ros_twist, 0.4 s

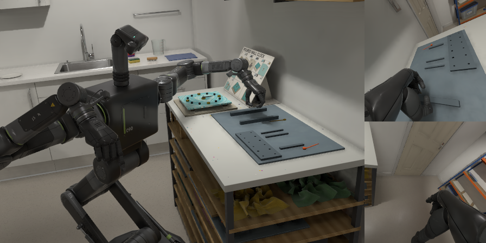R 338 -338 186, 0 0 -100, 100 0 0, 65, tips 15 -9 124, 15 99 126, 7 44 74, -10 40 66, -21 39 60. L 350 535 84, 1 -7 -100, -99 13 -2, 10, tips 18 -29 107, 18 -64 107, 6 -44 74, -10 -40 66, -21 -39 60. Base. Camera 1093 -900 645, -60 72 -36, 78 62 -7

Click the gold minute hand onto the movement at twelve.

right_twist: {linear: {x: 0.000, y: 0.000, z: 0.000}, angular: {x: 0.00, y: 0.00, z: 0.00}}
right_gripper: {position: 0.065}
right_thumb: {thumb_x: 0.000, thumb_y: 0.000, thumb_z: 0.000}
right_index: {index_x: 0.000, index_y: 0.000, index_z: 0.000}
right_middle: {middle_x: 0.000, middle_y: 0.000, middle_z: 0.000}
right_ring: {ring_x: 0.000, ring_y: 0.000, ring_z: 0.000}
right_little: {little_x: 0.000, little_y: 0.000, little_z: 0.000}
left_twist: {linear: {x: 0.030, y: 0.028, z: 0.001}, angular: {x: 0.00, y: -0.02, z: 0.70}}
left_gripper: {position: 0.010}
left_thumb: {thumb_x: 0.000, thumb_y: 0.000, thumb_z: 0.000}
left_index: {index_x: 0.000, index_y: 0.000, index_z: 0.000}
left_middle: {middle_x: 0.000, middle_y: 0.000, middle_z: 0.000}
left_ring: {ring_x: 0.000, ring_y: 0.000, ring_z: 0.000}
left_little: {little_x: 0.000, little_y: 0.000, little_z: 0.000}
cmd_vel: {linear: {x: 0.000, y: 0.000}, angular: {z: 0.000}}
